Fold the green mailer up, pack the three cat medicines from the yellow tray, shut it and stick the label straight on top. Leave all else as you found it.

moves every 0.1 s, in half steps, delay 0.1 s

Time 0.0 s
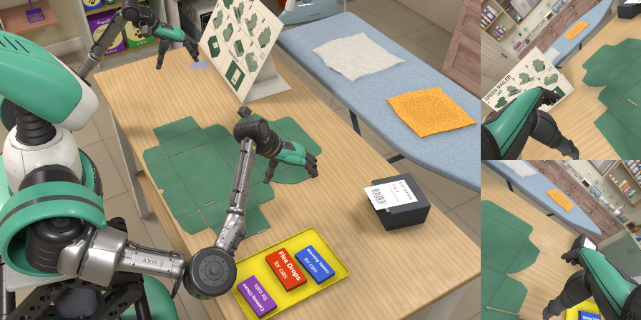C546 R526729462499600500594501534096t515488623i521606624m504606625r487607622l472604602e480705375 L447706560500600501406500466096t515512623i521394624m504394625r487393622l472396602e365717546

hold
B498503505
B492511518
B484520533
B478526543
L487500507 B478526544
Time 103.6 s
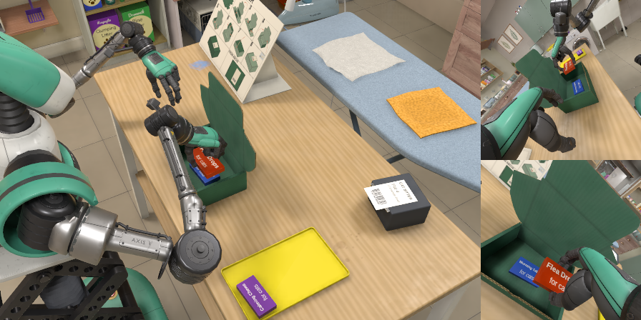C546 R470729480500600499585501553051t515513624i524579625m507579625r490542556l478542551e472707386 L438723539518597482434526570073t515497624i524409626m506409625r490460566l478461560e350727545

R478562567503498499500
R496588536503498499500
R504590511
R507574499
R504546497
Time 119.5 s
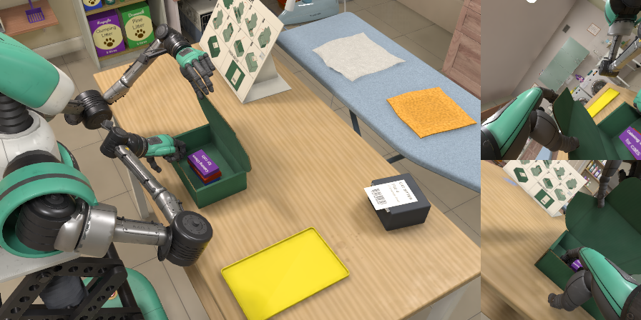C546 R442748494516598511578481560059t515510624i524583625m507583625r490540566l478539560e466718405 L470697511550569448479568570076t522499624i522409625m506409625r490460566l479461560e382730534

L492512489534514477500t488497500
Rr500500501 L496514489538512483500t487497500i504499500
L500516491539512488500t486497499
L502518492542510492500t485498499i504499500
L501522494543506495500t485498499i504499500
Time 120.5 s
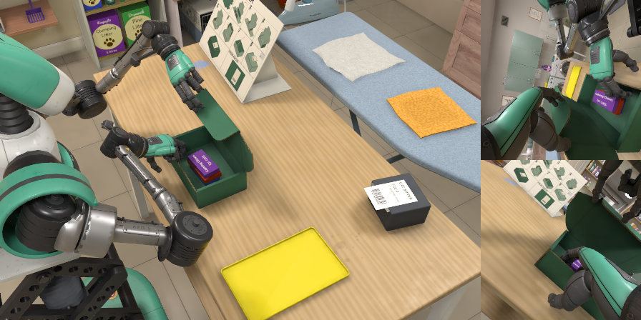C546 R442748494516598511578481560059t515510624i524583625m507583625r490540566l478539560e466718405 L464705514558581489490520597073t505495624i526405625m506409625r490460566l479461560e377725541

L494496535530496511500t504504500i500506501
L507492517536506509500t508502501i499507501
L517492506532518507500t508500501
L520494505523526507500i498507501
L521498506513532506500e531458509
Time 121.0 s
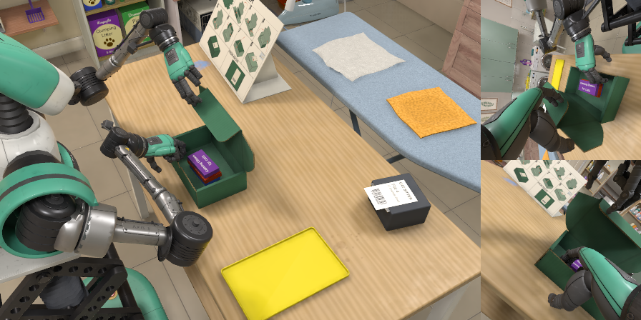C546 R442748494516598511578481560059t515510624i524583625m507583625r490540566l478539560e466718405 L463703521553584508493495600075t513498624i526408625m506409625r490460566l479461560e379717546

L521500508506536505500e527458509
L518504509495536502500i499504500e518466509
Rr500499502 L517506506486536497500i499503500e513478504
L516510508480532495500e512490499
L516512508477528493500i500501500e507494499
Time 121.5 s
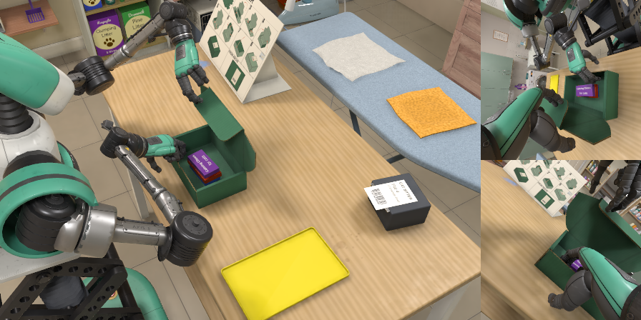C546 R442748494516598511578481560059t515510624i524583625m507583625r490540566l478539560e466718405 L467703521552585490524496597073t515498624i523411625m506409625r490460566l479461560e385708548

L512516508470518492500e493504501
L505516507464506491500e481520502
L502518505462498492500i500500501e478532496
L502518505465494498500
L503516504474490512500i500500501
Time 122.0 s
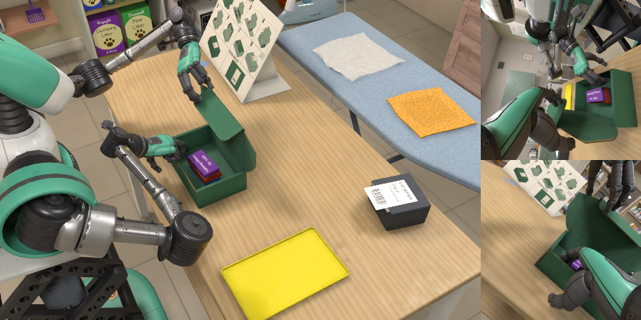C546 R442748494516598511578481560059t515510624i524583625m507583625r490540566l478539560e466718405 L469706521555575463534521592073t515498624i523410626m506409625r490460566l479461560e384711548

Rr500499501 L501514503482486527500
L501510503489484535500i501500500
L501510503492484534500
L504508502495488524500t501500500i500501499
hold
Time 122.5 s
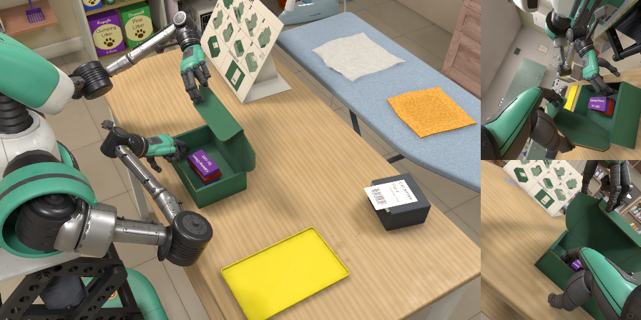C546 R442748494516598511578481560059t515510624i524583625m507583625r490540566l478539560e466718405 L468708522542581458517538591075t514498624i525407626m506408625r490460566l479461560e384712547

Li499503499
hold
Lt502500500
R498496499t500495500i500505500m500506500
R498458499t500492500i500508500m500508500r499500502 Li500502501
R511428487500492500500
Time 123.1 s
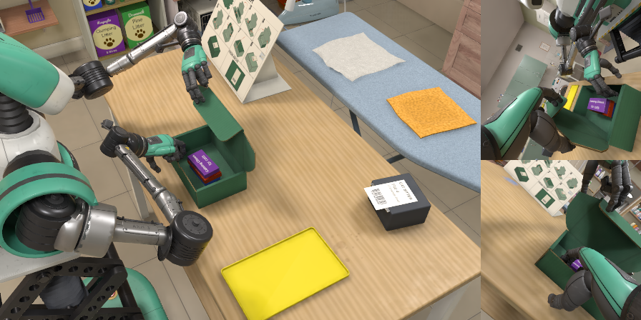C546 R442747493515598510578482560063t515508624i524586625m507586625r490539567l478539560e466718405 L468708522540582458515539591075t515498624i524408624m506408625r490460566l479461560e384712547

R530422463499478493500r500501499e532456449 Li499503501m500502500
R556442441499464488500e539448390 Lm500502501
R580460435499452484500e529442343 Li499504501m500503501
R598472433498446481500e508436314 Lt501499501i500504501
R610474428498442481500 L501502498
